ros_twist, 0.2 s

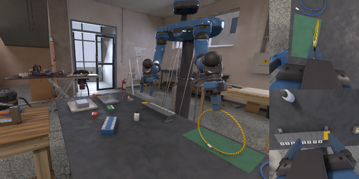R 566 71 156, 0 0 -100, 0 -100 0, 94. L 633 596 204, 3 25 -97, 99 -12 0, 5. Base. Camera 1300 801 411, -63 -75 -22, -77 64 3

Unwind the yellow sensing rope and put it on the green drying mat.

right_twist: {linear: {x: 0.000, y: 0.000, z: 0.000}, angular: {x: 0.00, y: 0.00, z: 0.00}}
right_gripper: {position: 0.094}
left_twist: {linear: {x: -0.051, y: -0.020, z: -0.171}, angular: {x: -0.16, y: 0.02, z: 0.00}}
left_gripper: {position: 0.000}
cmd_vel: {linear: {x: 0.000, y: 0.000}, angular: {z: 0.00}}
